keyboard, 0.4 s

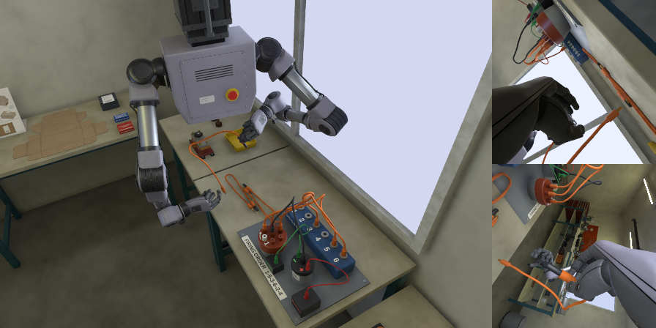R -69 839 1196, -88 47 -8, 6 -6 -100, 9, tips 15 38 124, 22 64 126, 5 61 125, -12 42 56, -28 40 51. L -206 1041 1063, 43 -5 90, -90 8 43, 29, tips 14 -25 124, 22 -69 125, 5 -69 125, -11 -40 66, -27 -38 59. Base. Camera 1983, -4 64 77, 100 6 0

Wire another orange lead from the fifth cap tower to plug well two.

R> a6 r16 w1 i2 q3 j4 x9 L> a1 k3 q3 l8 x1
